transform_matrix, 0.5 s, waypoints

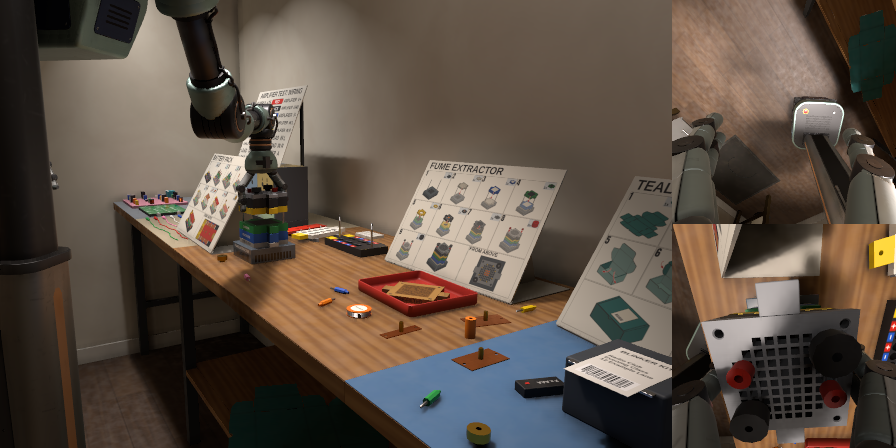R 577 -225 147, 0 0 -100, 63 -78 0, 92, tips 0 -55 146, 12 55 147, -12 55 147. L 367 309 221, 0 0 -100, 0 -100 0, 126, tips 0 75 145, 12 -74 147, -12 -74 147. Base. Camera -797 -615 350, 97 13 -18, 14 -99 0
right matrix: 0.777 0.630 0.003 0.577 0.630 -0.777 -0.001 -0.225 0.002 0.003 -1.000 0.147; gripper: 0.092; thumb: 0.000 -0.055 0.146; index: 0.012 0.055 0.147; middle: -0.012 0.055 0.147
left matrix: 1.000 0.000 -0.002 0.367 0.000 -1.000 -0.001 0.309 -0.002 0.001 -1.000 0.221; gripper: 0.126; thumb: 0.000 0.075 0.145; index: 0.012 -0.074 0.147; middle: -0.012 -0.074 0.147
base: 0.000 0.000 0.000

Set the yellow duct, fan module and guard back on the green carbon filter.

right matrix: 0.771 0.637 0.008 0.577 0.637 -0.771 0.002 -0.225 0.007 0.004 -1.000 0.117; gripper: 0.078; thumb: 0.000 -0.033 0.145; index: 0.012 0.036 0.147; middle: -0.012 0.037 0.147
left matrix: 1.000 0.000 -0.002 0.367 0.000 -1.000 -0.002 0.309 -0.002 0.002 -1.000 0.222
